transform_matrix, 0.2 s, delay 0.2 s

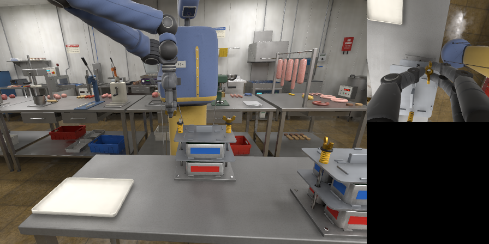R 540 -114 266, 0 -1 -100, -100 4 0, 11, tips 0 -18 176, 15 16 178, -15 15 178. Base. Camera 1355 -81 485, -95 3 -31, 4 100 -2
matrix: -0.041 -0.999 -0.001 0.540 -0.999 0.041 -0.006 -0.114 0.006 0.001 -1.000 0.266; gripper: 0.011; thumb: 0.000 -0.018 0.176; index: 0.015 0.016 0.178; middle: -0.015 0.015 0.178
base: 0.000 0.000 0.000

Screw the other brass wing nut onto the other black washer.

matrix: -0.099 -0.995 -0.006 0.586 -0.995 0.099 -0.005 -0.058 0.006 0.005 -1.000 0.297; gripper: 0.000; thumb: 0.000 -0.010 0.173; index: 0.015 0.011 0.176; middle: -0.015 0.008 0.176
